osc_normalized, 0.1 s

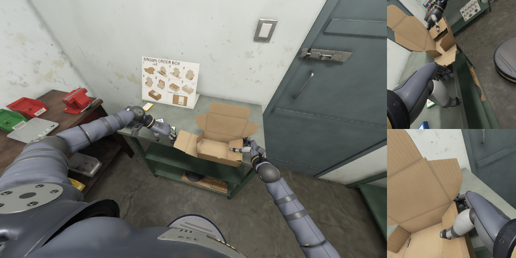R 556 -105 893, 40 77 -50, 89 -46 0, 81, tips 15 -1 125, 20 95 126, 4 94 125, -12 95 121, -28 96 107. L 488 280 865, 1 -3 -100, -17 99 -3, 58, tips 15 -10 125, 21 -83 126, 4 -83 125, -12 -84 121, -28 -86 109. Base. Head 15 50. Camera 122 21 1473, 62 17 -77, 26 -97 0

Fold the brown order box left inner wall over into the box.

[0.000, 0.000, 0.000, 0.000, 0.000, 0.000, -0.63, 0.000, 0.000, 0.000, 0.006, 0.001, 0.000, 0.000, 0.000, 0.000, 0.000, 0.000, 0.000, 0.000, 0.000, 0.000, 0.019, -0.065, 0.019, -0.065, -0.003, -0.047, -0.20, 0.000, 0.000, 0.000, 0.000, 0.000, 0.000, 0.000, 0.000, 0.000, 0.000, 0.000, 0.000, 0.000, 0.000, 0.000, 0.000, 0.000, 0.000, 0.000, 0.000]
